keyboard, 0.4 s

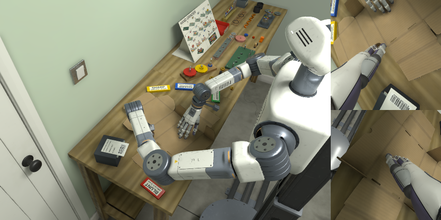R 186 1110 935, 25 93 28, -65 38 -66, 32, tips 55 104 74, 27 143 97, 2 158 95, -18 145 98, -40 123 85. L -124 1037 778, -40 88 -26, -55 -45 -70, 31, tips 55 -104 74, 24 -147 92, 4 -153 102, -18 -145 98, -39 -121 88. Base. Camera 1136, 1 73 68, 100 -2 0

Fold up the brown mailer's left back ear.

R> x14 middle 1 -1 2 L> d23 f32 w34 e3 l7 x1 index -1 1 1 middle 2 -3 -4
